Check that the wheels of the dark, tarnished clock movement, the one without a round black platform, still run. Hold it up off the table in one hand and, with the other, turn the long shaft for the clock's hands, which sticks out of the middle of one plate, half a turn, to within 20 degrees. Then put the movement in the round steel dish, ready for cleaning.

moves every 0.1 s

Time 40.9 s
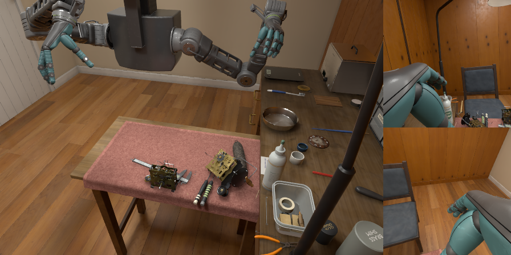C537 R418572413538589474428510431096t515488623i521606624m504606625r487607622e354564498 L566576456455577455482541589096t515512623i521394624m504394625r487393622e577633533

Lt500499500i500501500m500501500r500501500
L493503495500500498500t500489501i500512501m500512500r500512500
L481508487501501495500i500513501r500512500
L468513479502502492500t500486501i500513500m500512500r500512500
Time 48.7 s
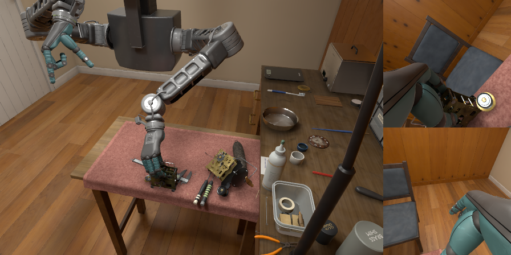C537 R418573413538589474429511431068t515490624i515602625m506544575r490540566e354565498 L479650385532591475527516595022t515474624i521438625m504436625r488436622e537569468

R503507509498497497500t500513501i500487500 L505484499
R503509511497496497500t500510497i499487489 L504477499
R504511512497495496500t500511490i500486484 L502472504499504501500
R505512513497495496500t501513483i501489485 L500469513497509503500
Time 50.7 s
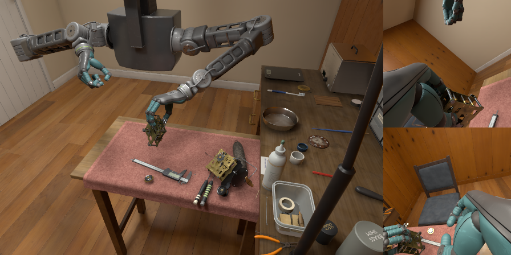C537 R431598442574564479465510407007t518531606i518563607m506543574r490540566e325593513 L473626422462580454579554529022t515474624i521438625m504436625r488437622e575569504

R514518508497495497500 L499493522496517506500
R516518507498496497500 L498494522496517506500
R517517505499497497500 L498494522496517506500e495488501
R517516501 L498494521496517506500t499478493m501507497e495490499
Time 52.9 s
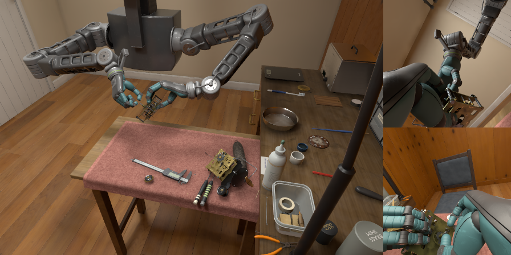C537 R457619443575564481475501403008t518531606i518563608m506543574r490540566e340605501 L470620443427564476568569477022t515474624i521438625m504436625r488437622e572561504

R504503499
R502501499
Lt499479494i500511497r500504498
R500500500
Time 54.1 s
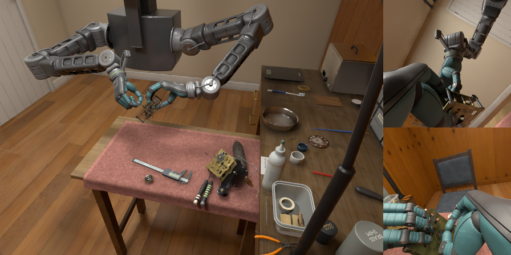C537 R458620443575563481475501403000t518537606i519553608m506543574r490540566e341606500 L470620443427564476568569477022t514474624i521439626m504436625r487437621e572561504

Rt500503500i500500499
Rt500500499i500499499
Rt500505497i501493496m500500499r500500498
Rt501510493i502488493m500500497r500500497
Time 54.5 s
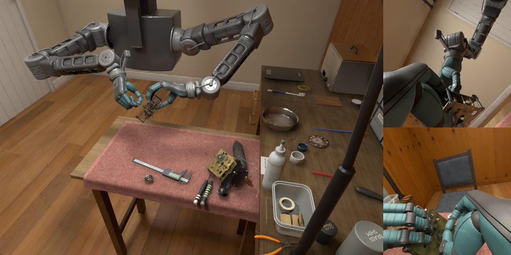C537 R458620443575563481475501403000t518538606i519552608m506543574r490540566e341606500 L470620443427564476568569477022t514474624i521439626m504436625r487437621e572561504

Rt502514491i503485490r500500497
Rm500500497r500500497 Lt501478493r500503499
R500500500501500500500t502515491m500500497r500500497
R500500500506505498500m500500497r500500497
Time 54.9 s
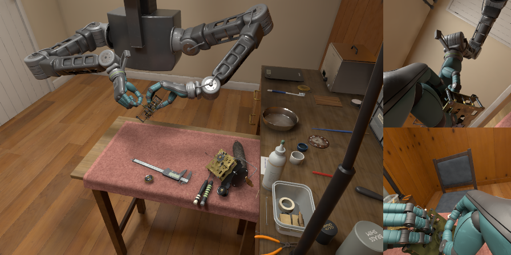C537 R458620443575564482475501403000t518538606i519552608m506543570r490540562e341606500 L470620444427564476568569477022t515474624i521439626m505436625r487438621e572561504

R500500500513511497500m500500497r500500497
R501500501522519495500m500500497r500501497
R501500501529525493500
R501500501532528492500i503485489m500500497r500501498
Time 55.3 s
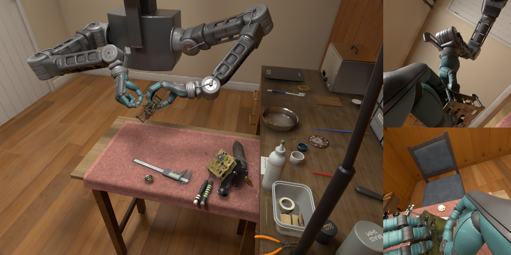C537 R458620443575563481455529416000t518538606i519552608m506543566r490541558e347605496 L470620444427564476568569477022t515474624i521439626m505436625r487438621e572561504

R501500501533528492500
R501499502533528492500
R501499502534528492500m500501498r500501499e526495489
R502499501534528492500e520486491
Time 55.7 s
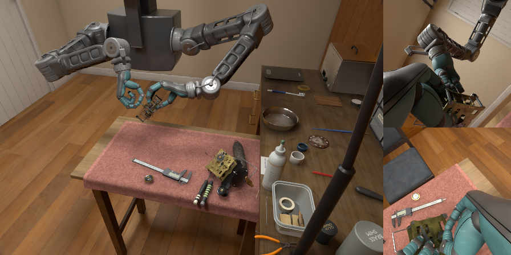C537 R458620444575563482435565461000t517538606i519552608m507544564r490542557e358604491 L470619444427564476568569477022t515474624i521439625m505436625r487438621e572561504

R502499501532527492500e514478493
R501498501528524493500e510479495
R501499501522519495500e506482497
R502499500513511497500
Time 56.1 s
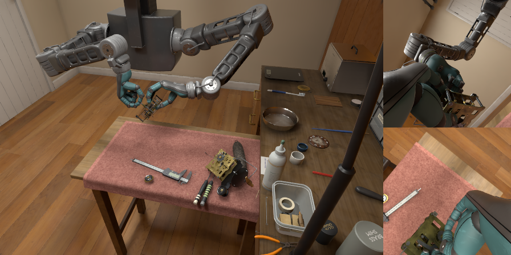C537 R458620444575564482437577512000t518538606i519552608m507545563r490543556e362596489 L470619444427564476568569476022t515474624i521439625m505436625r487438621e572562504

hold
hold
hold
R501499500511510497500
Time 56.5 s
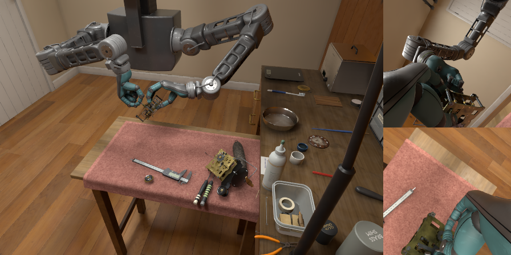C537 R458620444575564482439577518000t518538606i519552608m507545563r490543556e363595489 L470619444427564476568569476022t515475624i521440625m505436625r487438621e572562504

R502499500523520494500e508502498
R502499500529525492500e506496498
R502498500530525492500
R502498500530526492500
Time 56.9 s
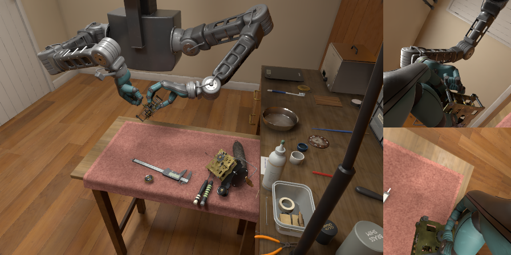C537 R458620444575564482457567561000t518538606i519552608m507545563r490543556e365595489 L470619443427564476568569476022t515475624i521440625m505436625r487438621e572562504

R503499500530526492500
R503498499530526492500
R502499499530526492500
R502498499530526492500
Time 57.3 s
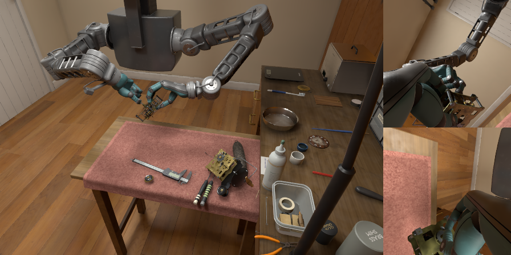C537 R459619444575564482491536593000t518538606i519552608m507544563r490543556e366602489 L470619443427564476568569477022t515475624i521440625m505437625r487439621e572562504

R502499499529525492500
R502499498525522493500
R502499499520517494500
R502499499511510496500
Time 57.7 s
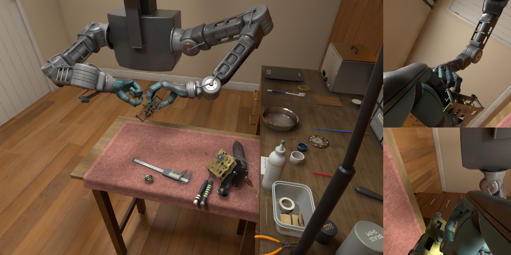C537 R459619444575564482522501597000t518538606i519552608m507544563r490543556e363609491 L470619443427564476568569477022t515475624i521440625m505437624r487439621e572562504

R502499499504504498500
Li500509497m500505499r501500500
hold
R501500500t502511494i503488491
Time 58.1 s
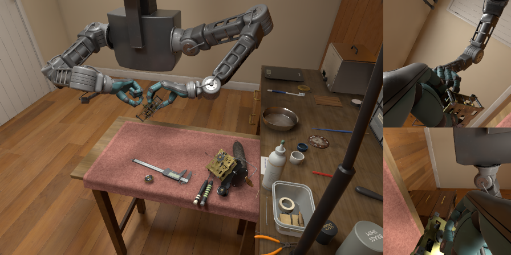C537 R459619444575564482526497597000t518538606i519552608m507544563r490543556e362610491 L470619443427564476568569477022t515475624i521440625m505437625r488438621e572562505

Rt501504498i501496497
Rt500499500i500501500
Rt500497500i500503500
Rt499494500i499506500 Lt501476493m500506498
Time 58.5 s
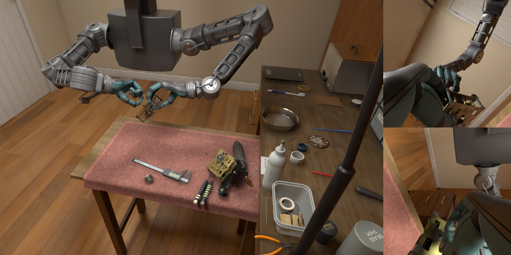C537 R459619444575563482526497597000t518537606i519553608m507544563r490543556e362610491 L470619443427564476568569477022t515475624i522440625m504436626r488438621e572562504

Rt499489500i498513500m500499505r500498504
Rt500494500i499510500m500499506r500499505
Ri499506500m500500506r500500506
R499499499t500501500m500500506r500499506
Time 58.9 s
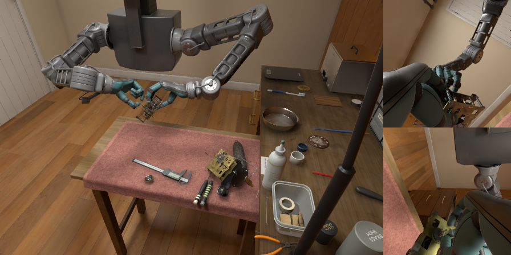C537 R459619444575563482526497597010t518529606i518564608m506544568r490542561e362610491 L470620443427564476568569477022t515474624i522439625m504436626r488438621e572562504

R495496501m500500505
R490491502m500500504r500499503
R485488504
R483486504
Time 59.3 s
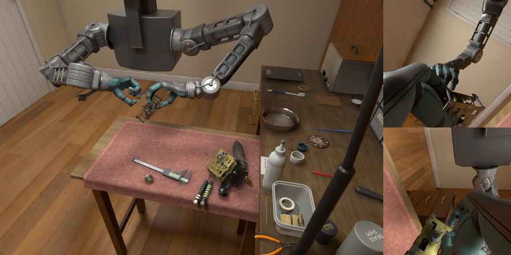C537 R456616445575563482526497597009t518530606i517565608m507543574r490540566e359609492 L470620443427564476568569477022t515474624i522439625m504436626r488438621e572562504

R484486504 Lt501478493i499510496m500507496
R487488503
R492493501
hold
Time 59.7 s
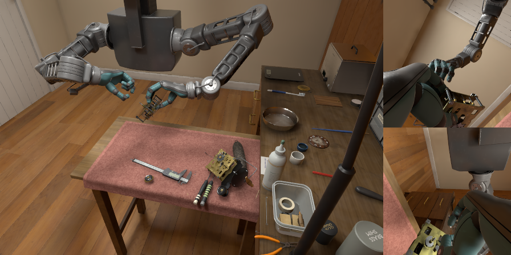C537 R450611446575563482526497597009t518530606i517565608m507544574r490540566e355608493 L469620443427564476568569477022t515474624i521439625m504436625r488438621e572562504

hold
hold
L513498498499499498500
L527497496499497496500e501486516
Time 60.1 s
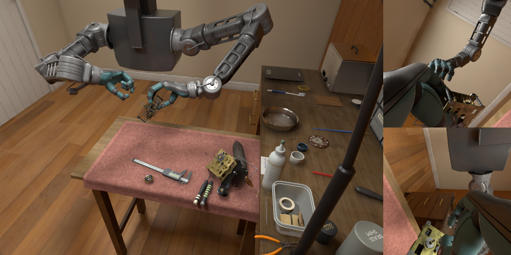C537 R450611446575563482526497597009t518530606i517565608m507544574r490540566e355608493 L473619443428565475570568477022t515474624i521439625m504436625r488438621e572561505

L541496494499496495500e500479522
L547496494500496494500
L550495493500495493500
L551495493499495493500
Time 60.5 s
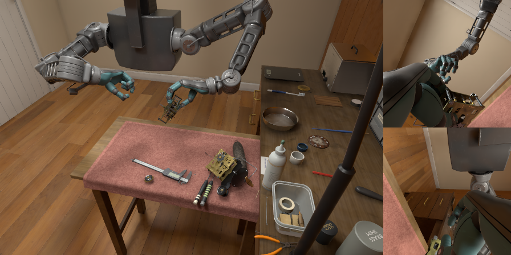C537 R450611446575563482526497597009t518530606i517565608m507544574r490540566e355607493 L492618440436571470577561481022t515474624i521439625m504436625r488438621e572552515

L551495493499495493500
L551496492499495493500e491482514
R500500500 L551496492500495493500
L551496493500495493500
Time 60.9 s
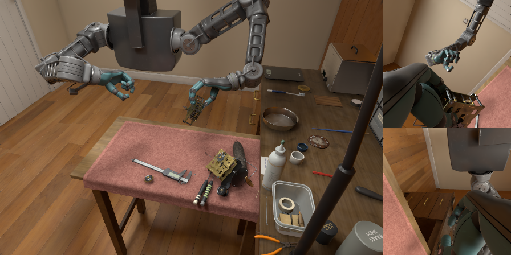C537 R450611446575563482526497597009t518530606i517565608m507544574r490540566e355608493 L513616438445576466583554487022t515474624i521439625m504436625r488438621e569545521

L550495493499495493500
L550495493499495492500
L551496495499495492500e495491504
L551497498499495492500e495491504
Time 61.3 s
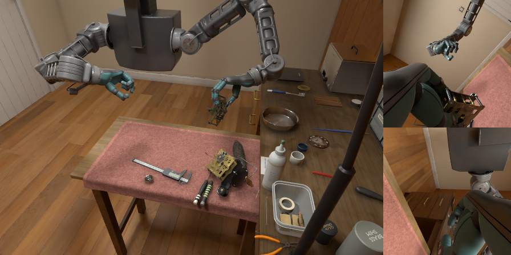C537 R450611446575563482526497597009t518530606i517565608m507544574r490540566e355608493 L534615436456581461589545492022t515474624i521439625m504436625r488438621e567542524

L550498504499495492500e496493507
L549499509499494492500e496493510
L548500515499494492500e497494515
L547502519499494491500e502499522
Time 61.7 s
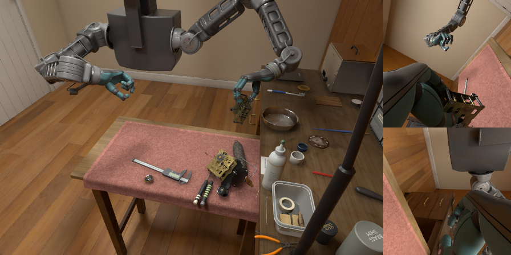C537 R450611446575563482526497597009t518530606i517565608m507544574r490540566e355607493 L555615440469585457594534499022t515474624i521439625m504436625r488438621e566539528

L546503522500494491500e503500523
L545503523500493491500
L545502524499494491500
L545503523499494491500
